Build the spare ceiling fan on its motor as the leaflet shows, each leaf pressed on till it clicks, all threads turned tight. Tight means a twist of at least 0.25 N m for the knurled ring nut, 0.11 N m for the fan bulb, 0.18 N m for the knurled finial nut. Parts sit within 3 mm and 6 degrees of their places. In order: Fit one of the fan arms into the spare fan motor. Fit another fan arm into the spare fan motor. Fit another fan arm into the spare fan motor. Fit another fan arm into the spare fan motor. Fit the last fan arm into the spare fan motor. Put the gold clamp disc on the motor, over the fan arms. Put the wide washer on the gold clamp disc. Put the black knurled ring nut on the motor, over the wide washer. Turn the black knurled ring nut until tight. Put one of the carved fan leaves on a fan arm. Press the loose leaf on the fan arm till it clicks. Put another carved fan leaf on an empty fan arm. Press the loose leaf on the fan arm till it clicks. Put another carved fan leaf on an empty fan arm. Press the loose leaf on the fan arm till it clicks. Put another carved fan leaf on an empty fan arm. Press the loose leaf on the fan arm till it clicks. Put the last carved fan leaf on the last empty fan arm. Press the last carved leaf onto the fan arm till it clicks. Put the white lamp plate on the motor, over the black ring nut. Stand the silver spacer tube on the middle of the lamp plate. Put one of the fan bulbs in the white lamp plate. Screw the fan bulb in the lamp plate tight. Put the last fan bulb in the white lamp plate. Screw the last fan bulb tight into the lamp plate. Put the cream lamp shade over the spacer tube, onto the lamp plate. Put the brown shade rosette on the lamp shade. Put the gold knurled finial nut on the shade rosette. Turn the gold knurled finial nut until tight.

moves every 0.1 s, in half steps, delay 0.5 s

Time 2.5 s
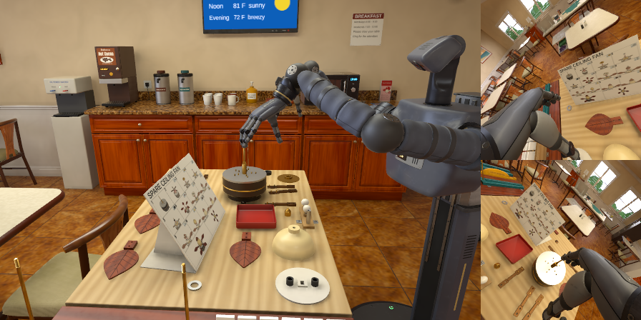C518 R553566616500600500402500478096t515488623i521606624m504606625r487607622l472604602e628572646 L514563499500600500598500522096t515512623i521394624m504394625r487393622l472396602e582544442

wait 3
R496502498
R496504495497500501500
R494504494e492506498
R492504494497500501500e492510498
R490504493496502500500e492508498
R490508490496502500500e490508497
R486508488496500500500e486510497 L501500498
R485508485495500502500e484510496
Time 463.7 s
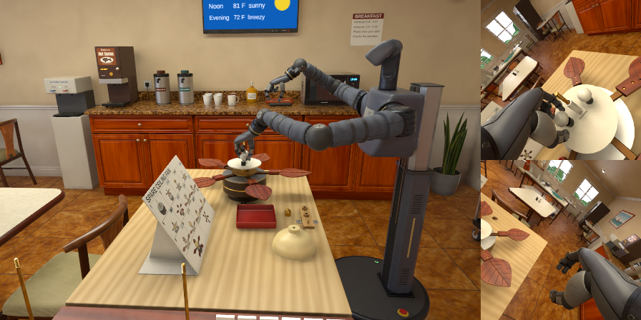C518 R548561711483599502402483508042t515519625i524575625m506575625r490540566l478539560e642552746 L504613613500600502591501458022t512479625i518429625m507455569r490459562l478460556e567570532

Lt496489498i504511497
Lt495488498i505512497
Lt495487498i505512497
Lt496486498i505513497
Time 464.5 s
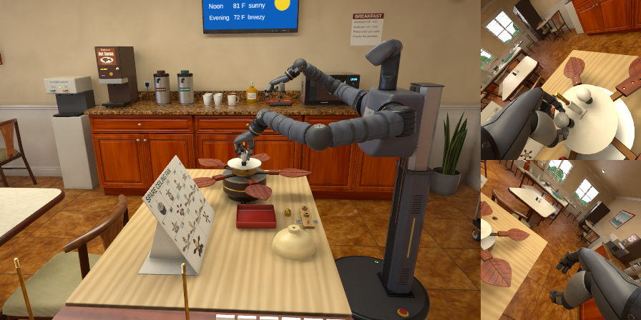C518 R548561711483599502402483508042t515519625i524575625m506575625r490540566l478539560e642552746 L503613613500600502591501458014t509474624i521434625m507455569r490459562l478460556e567570532

Lt496503500i504498500
Lt497505500i502497499
L501502498t503507500i497494499
Lt511509500i489492500
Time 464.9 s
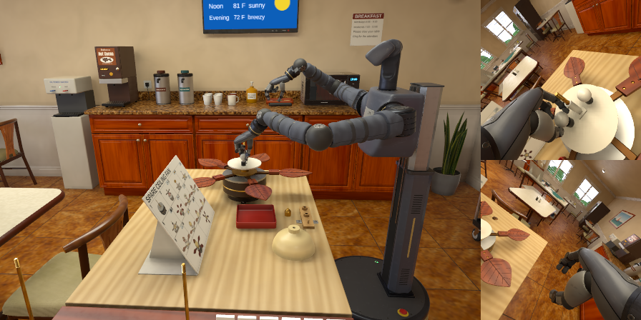C518 R548561711483599502402483508042t515519625i524575625m506575625r490540566l478539560e642552746 L504613613500600502591501458006t500468624i529439625m507455569r490459562l478460556e567570532

Lt516508500i485492500
Lt514504500i487497500
Lt508498500i493503500
Lt504491499i498510499
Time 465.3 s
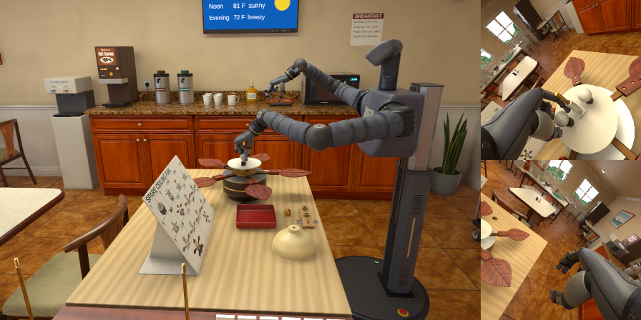C518 R548561711483599502402483508042t515519625i524575625m506575625r490540566l478539560e642552746 L503613613500600502591501458010t496471624i533437625m507455569r490459562l478460556e567570532

Lt501487498i500513498
Lt498490498i501512498
Lt497490498i502511498
L500498500t497490498i504511497
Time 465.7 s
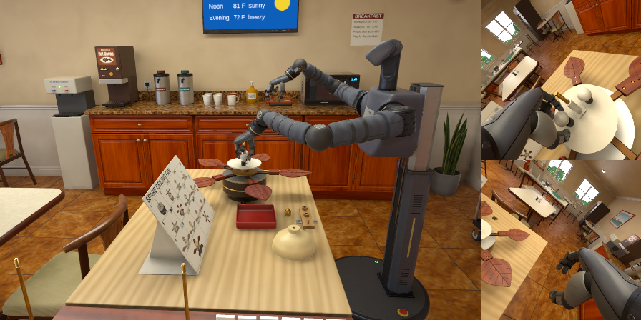C518 R548561711483599502402483508042t515519625i524575625m506575625r490540566l478539560e642552746 L504613613500600502591501458022t513479624i516429625m507455569r490459562l478460556e568570532

Lt496489498i505511497
Lt495488498i505512497
Lt496487498i505512497
Lt497486498i504513497
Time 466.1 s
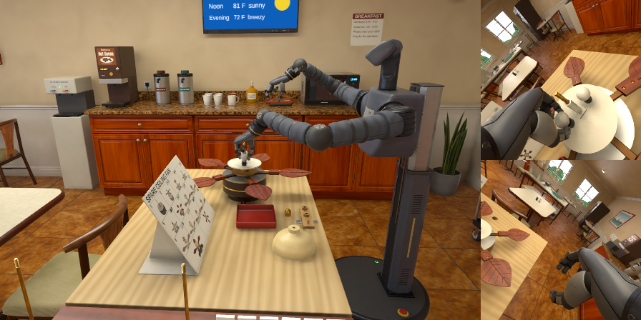C518 R548561711483599502402483508042t515519625i524575625m506575625r490540566l478539560e642552746 L504613613500600502591501458015t514474624i515433625m507455569r490459562l478460556e568570532

Lt498486499i502514497
Lt500487499i500513497
Lt496498500i503503500
Lt495502500i504499500
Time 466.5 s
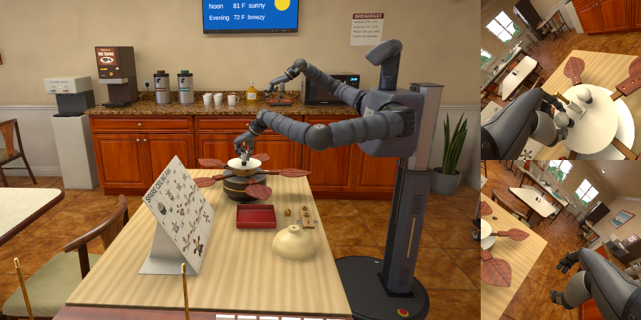C518 R548561711483599502402483508042t515519625i524575625m506575625r490540566l478539560e642552746 L503613613500600502591501458013t507473624i522435625m507455569r490459562l478460556e567570532

Lt496503500i504498500
Lt500505500i499495500
Lt508508500i492492500
Lt515509500i485492500
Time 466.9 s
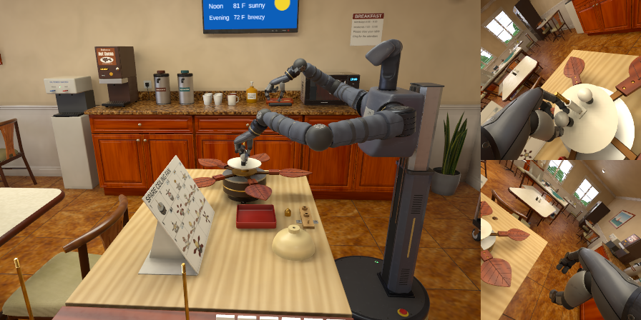C518 R548561711483599502402483508042t515519625i524575625m506575625r490540566l478539560e642552746 L504613613500600502591501458005t500468624i530440625m507455569r490459562l478460556e567570532

Lt516507500i485494500
Lt511501499i491501499
Lt505493499i496508499
Lt502488498i500513498
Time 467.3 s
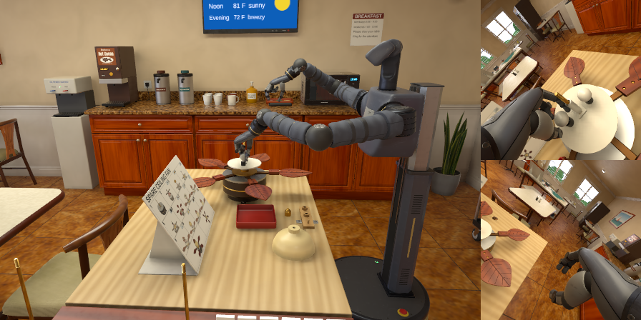C518 R548561711483599502402483508042t515519625i524575625m506575625r490540566l478539560e642552746 L504613613500600502591501458012t497472624i532436626m507455569r490459562l478460556e567570532

Lt498489498i501512497
Lt498490498i502511497
Lt497490498i503511497
Lt496489498i504511497
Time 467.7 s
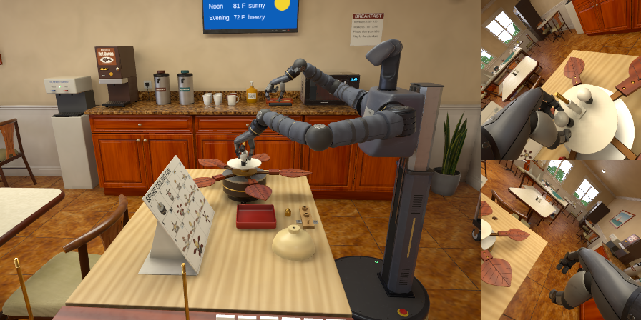C518 R548561711483599502402483508042t515519625i524575625m506575625r490540566l478539560e642552746 L504613613500600502591501458021t514478624i516430625m507455569r490459562l478460556e567570532

Lt496488498i505512497
Lt495487498i505512497
Lt496486498i504513497
Lt498486499i503514497
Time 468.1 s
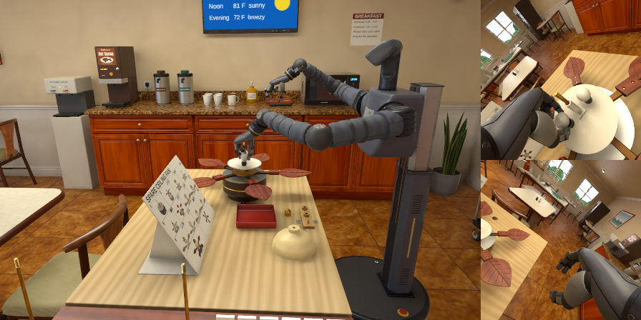C518 R548561711483599502402483508042t515519625i524575625m506575625r490540566l478539560e642552746 L504613613500600502591501458016t513475624i516433625m507455569r490459562l478460556e567570532

Lt499486499i501514497
Lt496497500i503504500
Lt496500500i503501500
Lt496503500i504499500
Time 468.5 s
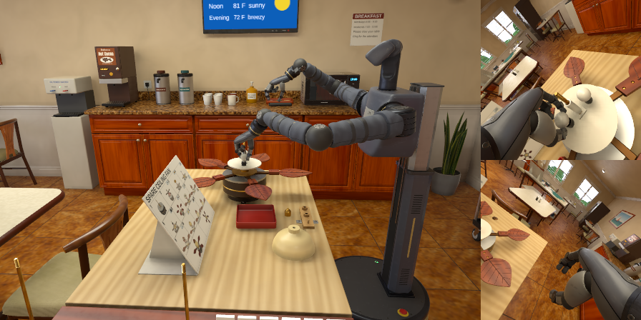C518 R548561711483599502402483508042t515519625i524575625m506575625r490540566l478539560e642552746 L504613613500600502591501458013t506472624i524435625m507455569r490459562l478460556e567570532

L500502500t498504500i501497499
Lt505507500i495493499
Lt513509500i488491500
Lt517508500i485493500
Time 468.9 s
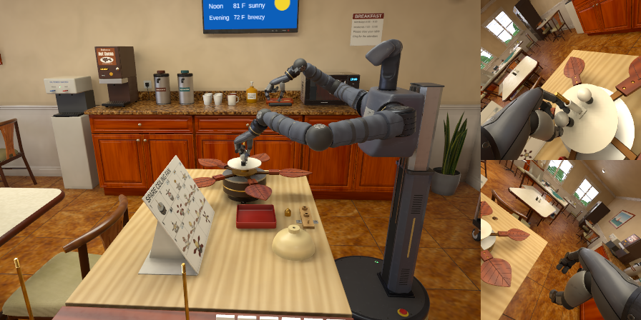C518 R548561711483599502402483508042t515519625i524575625m506575625r490540566l478539560e642552746 L504613613500600502591501458006t498468624i531439626m507455569r490459562l478460556e567570532

Lt513503500i488498500
Lt507496499i494505499
Lt502490499i498511499
Lt501487498i501513498
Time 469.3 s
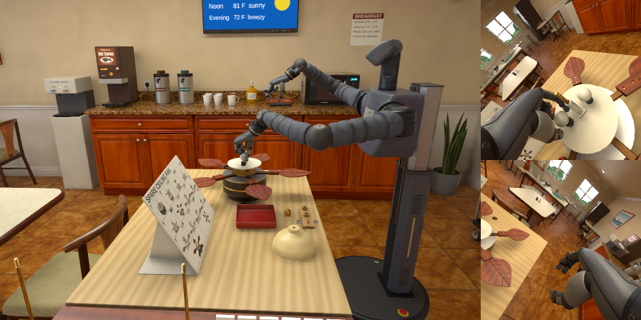C518 R548561711483599502402483508042t515519625i524575625m506575625r490540566l478539560e642552746 L503613613500600502591501458014t500474624i529434625m507455569r490459562l478460556e567570532

Lt498489498i502511498
Lt497490498
Lt496490498i504511497
Lt496489498i505512497
